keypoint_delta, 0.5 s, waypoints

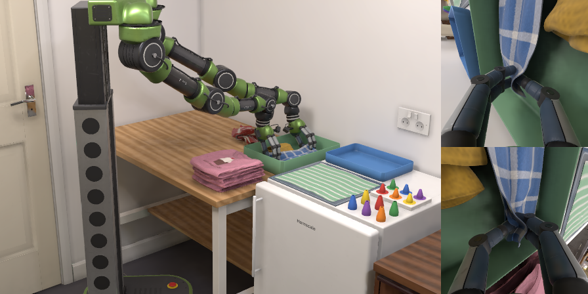R 224 912 2479, 35 82 -45, 51 -57 -65, 0, tips 0 -7 145, 12 6 147, -12 6 147. L 397 913 2616, 50 62 -60, -38 78 49, 0, tips 0 6 145, 12 -5 147, -12 -5 146. Base. Camera 956, 0 33 94, 100 0 0

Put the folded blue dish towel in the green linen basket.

R495511506495505507495506507t500532479i500472484m500474485 L492511506501505507502506506t500468478i500526485m500525486 B500500500
